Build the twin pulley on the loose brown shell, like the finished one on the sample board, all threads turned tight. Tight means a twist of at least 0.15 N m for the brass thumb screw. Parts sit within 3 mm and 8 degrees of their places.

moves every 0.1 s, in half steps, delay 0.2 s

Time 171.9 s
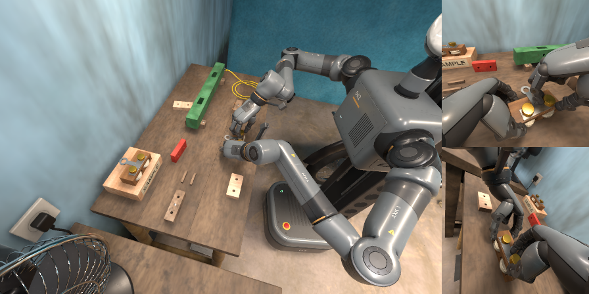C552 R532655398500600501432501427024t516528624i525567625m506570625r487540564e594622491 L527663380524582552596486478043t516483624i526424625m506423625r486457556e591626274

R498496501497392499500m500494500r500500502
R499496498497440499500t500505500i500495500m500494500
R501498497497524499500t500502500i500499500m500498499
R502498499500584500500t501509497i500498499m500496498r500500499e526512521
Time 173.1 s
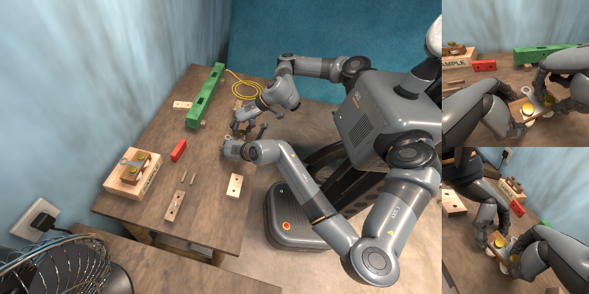C552 R532655397500600499400500504018t516531624i525563625m506566626r487540564e586628481 L527663380525582552596485477043t516483624i526424625m506423625r486457556e591626274

R503500505500396500500t500497500i500503500m500503500
R502500503500392500500t500497500i500503500m500504500
R500500500497390499500m500502500
R500500500497390499500t500506500i500495500m500493499r500500502
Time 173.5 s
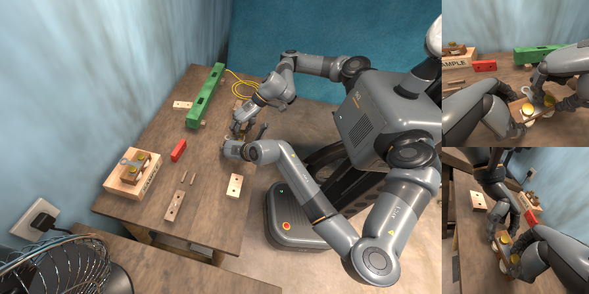C552 R532655398500600501419501442024t516528624i525567625m506569626r487540565e593624490 L527663380524582552596486478043t516483624i526424625m506423625r486457556e591626274

R498498501497392499500t500506500i500495500 Lt504473494i500513498m499514496
R500498500497408499500i500495500m500493499
R501496497497448499500t501500500i499495500m500499499
Rt501507498i500497499m500497498r500500499
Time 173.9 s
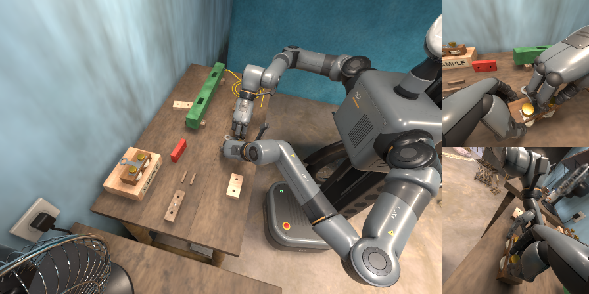C552 R532655398500600500486500401018t517529624i525563625m506565625r487540567e591621488 L527663380524582552596486478043t516483624i526424625m506424625r486457556e591626274

R500498500500498500500t501514496i500496498m500495498r500500497
Rt501515495m500494498
Rt501513496r500500497
R501500497500518500500i500497499r500500497
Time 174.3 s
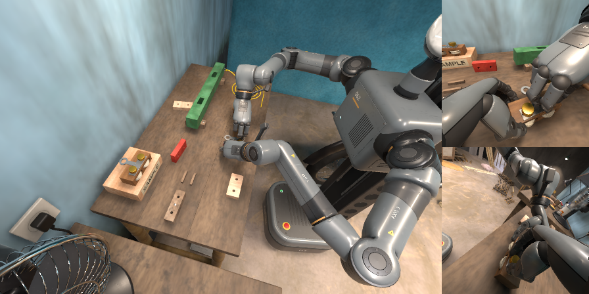C552 R532654398500600500489500401016t517531624i525561624m506565625r487540564e590621487 L527663380524582552596486478043t517483624i526424625m506424625r486457556e591626274

R499500498500558500500t501514496i500496499m500493498r500500497
R499500498500592500500t501516495i500495499m500492497r500500497
R502500499500606500500t501517495r500500497
R501498497501608502500t501516495
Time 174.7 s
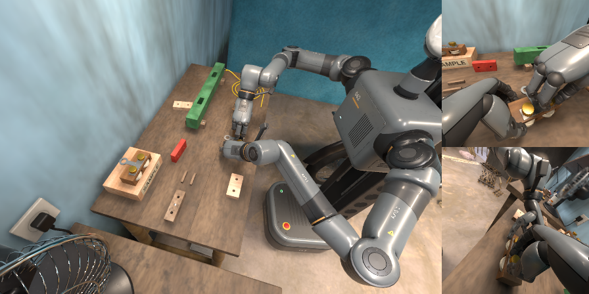C552 R532654398501600500452501412015t517531623i525561624m506565625r487540561e593620491 L527663380524582552596486478043t517483624i526424625m506424625r486457556e591626274

R499498498501608502500m500491497r500501497
R497498499501610502500t501509497i500497499m500494498r500500499
R497498499501610502500t500501500i500499500m500499500r500500501
R500498500501576502500t500499500i500501500m500501500
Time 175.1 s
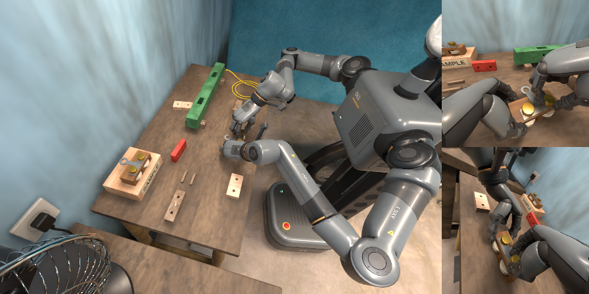C552 R532654397501600500404500473015t516532623i525561624m506565625r487541558e590624487 L527663380525582552596485477043t517483624i526424625m506424625r486457556e591626274

R500498500502490499500t500498500i500501500
R501500502502420499500t500498500i500502500m500501500
R503500505500392500500t500497500i500502500m500502500e546474558
R503502505500388500500t500497500i500503500m500503500
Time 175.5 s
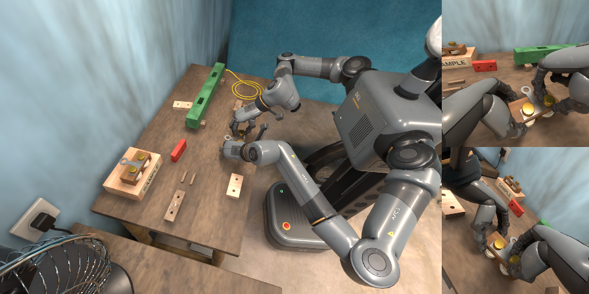C552 R532654397500600500405501467020t516529624i525564625m506567625r487541559e590625485 L527663380524582552596486478043t517483624i526424625m506424625r486457556e591626274

R501502502499390498500i500503500
R498500501497392499500t501505500i500496500m500494499r500500507
R497498502497392499500
R498498501497412499500r500500506
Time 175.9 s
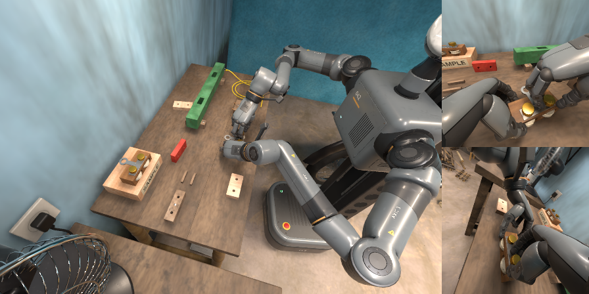C552 R532655397500600501449501414023t516527624i525565625m506569625r487540561e594619491 L527663380524582552596486478043t517483624i526424625m506424625r486457556e591626274

R500498500497488499500t500501500i500499500m500499500
R502498499500564500500t499508498i500498499m500497499r500500499
R503498498500598500500t500514496i500495498m500495498r500500497e525526517
R501498497500606500500t501516495i499493498m500492497
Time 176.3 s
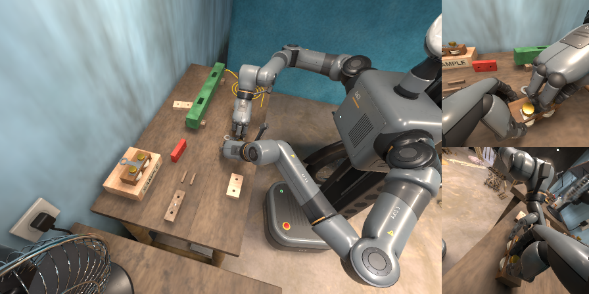C552 R532654398500600501461501408017t517530624i525561625m506565625r487540566e593618491 L527663380524582552596486478043t517483624i526424625m506424625r486457556e591626274

R498498497501610502500m500491496r500500497
R498498497501612502500t502512497i500495499m500492497
R499498498501612502500t501504499i500498499m500497499r500501500
R498498501501602502500t500499500i500501500m500501500r500500502
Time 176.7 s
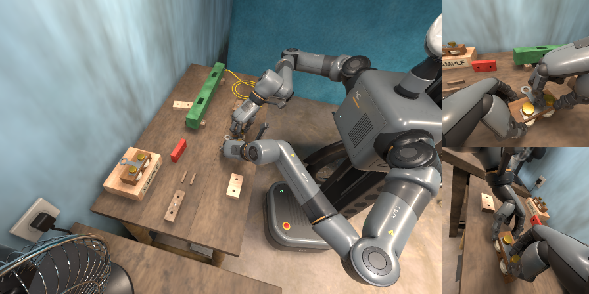C552 R532655397501600500403501474015t517532623i525561624m506566625r487541563e592625487 L527663380525582552596486477043t517483624i526424625m506424625r486457556e591626274

R500498500501530502500t500498500i500501500m500501500
R501498502502444499500t500498500i500502500m500502500
R503500505502398499500t500497500i500502500m500502500
R503500505500388500500t499496500i500503500m500503500
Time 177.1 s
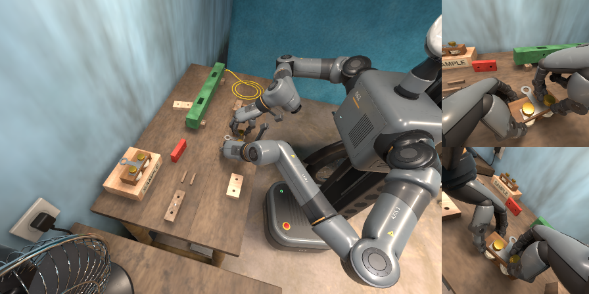C552 R532654397501600500401501485019t517530624i525563625m506567625r487541564e589627484 L527663380524582552596486477043t517483624i526424625m506424625r486457556e591626274

R501500502497388499500i500502499m500501500
R500500500497390499500t500502500i500498500m500496499r500500502
R498500501497392499500t501506500i500496500m500493499
R498498501497396499500m500493499
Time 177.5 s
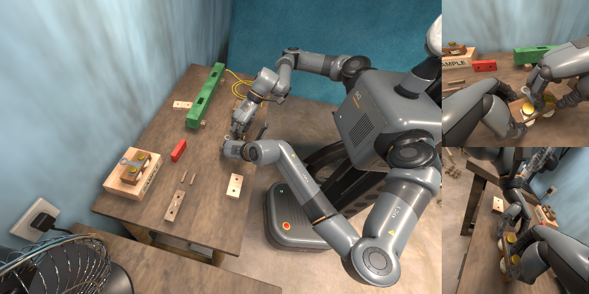C552 R532655397500600501443501418024t516527624i525565624m506569625r487541565e594622491 L527663380524582552596486478043t517483624i526424625m506424625r486457556e591626274

R500496500497454499500t500502500i500495500m500499500
R501498497498540501500t500505499i500499500m500498499
R502500499500592500500t500511497i500497499m500496498r500500497e525514519
R502498499500608500500t501515495i500496498m500493497e516530506
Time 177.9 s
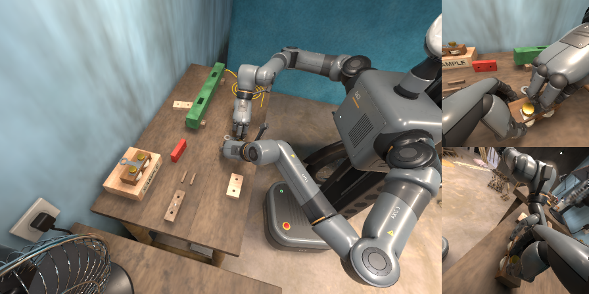C552 R532655398500600501467501405017t517529624i525561625m506565625r487541566e592621490 L527663380524582552596486478043t517483624i526424625m506424625r486457556e591626274

R498498497500612500500t502515495i500494497m500491496r500500497
R498498497501612502500t501512496r500500497
R498498497501612502500t501506499i500498500m500496499r500500499
R499496498501612502500t500499500i500500501m500500501r500500501 Lt502473493i500512498m499513496
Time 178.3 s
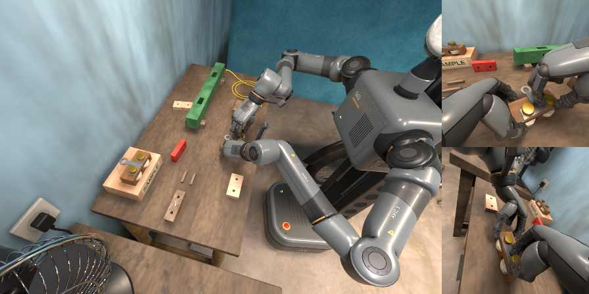C552 R532655397501600500405501468014t517533623i525561624m506566625r487541562e592626488 L527663380525582552596485477043t518483624i526424625m506424625r486457556e591626274

R500496500501554502500t500498500i500501500m500501500r500500502
R501498502501466502500t500498500i500501500m500501500
R502500503502408499500t500498500i500502500m500502499 Li500513498m499514496
R502500506499390498500t500497500i500503500m500503500
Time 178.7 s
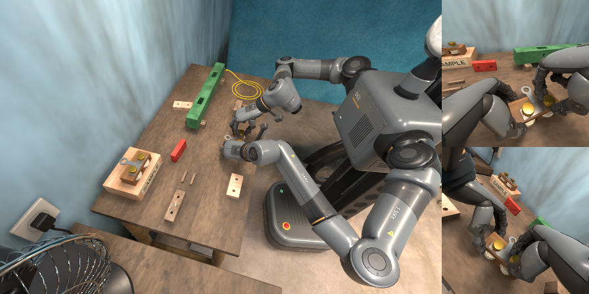C552 R532654396500600500400500490018t517530623i525563625m506567625r487541564e588629482 L527663380524582552596486477043t517483623i526424625m506423625r486457556e591626274

R502502503499388498500t500496500i500503500m500503500
R500500500500390500500t500497500m500501500
R498498501497392499500t500504500i500495500m500494499r500500503
R497498502497392499500t500505500m500488499
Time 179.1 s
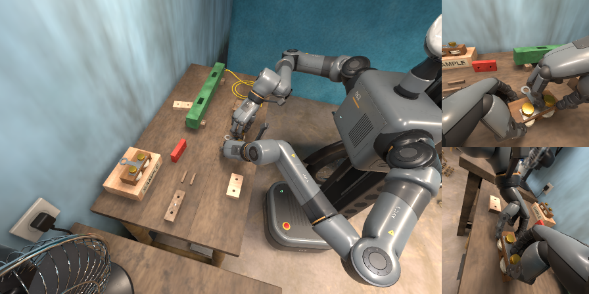C552 R532655397500600501438501421025t517527623i525566625m506570625r487541564e594624490 L527663380524582552596486478043t517483623i526424625m506423625r486457556e591626274

R500498500497432499500m500494499
R501498497497514499500t500501500i500498500m500500499
R502498499500580500500t500508498i500497499m500500499r500500499
R502498499500604500500t501513496i500495498m500496498r500500497
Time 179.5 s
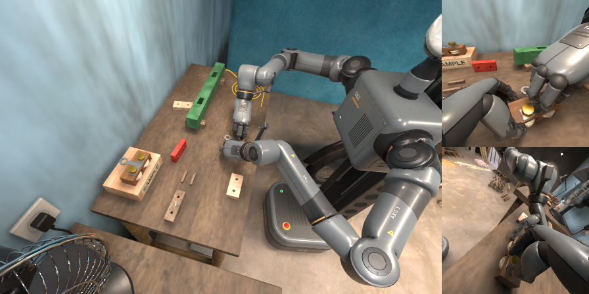C552 R532655397500600500473500404018t517528624i525562625m506564625r487541567e592622489 L527663380524582552596486478043t517483623i526424625m506423625r486457556e591626274

R499498498500606500500t502515495i499493497m500492497
R498500497500608500500t502513496r500500497
R498498497501612502500t501508498i500495499m500494498r500500499
R497498499501614502500t500501500i500499500m500499500r500500501
